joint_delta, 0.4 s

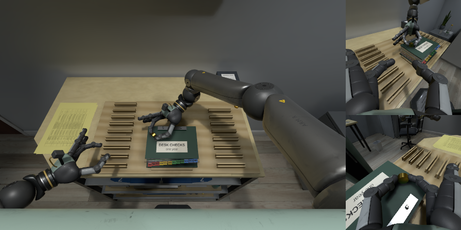R joints 69 5 -101 44 -69 60 87, 459 81 101, -60 68 -42, 74 67 0, 18, tips 0 -19 144, 23 93 137, 0 16 146, -23 93 137. L joints 11 95 -86 129 36 18 135, 350 257 172, 66 -69 -30, -72 -69 0, 38, tips 0 29 144, 23 -101 130, 0 -27 147, -23 -102 129. Torso joints 826. Base. Head 0 55. Camera 126 3 722, 57 0 -82, 0 -100 0

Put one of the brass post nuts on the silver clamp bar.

R505553596627475330563485t500511497i500493504m500483493r500493504 L497506497496507510504499t500500500i500498499m500500500r500500500 B500500500
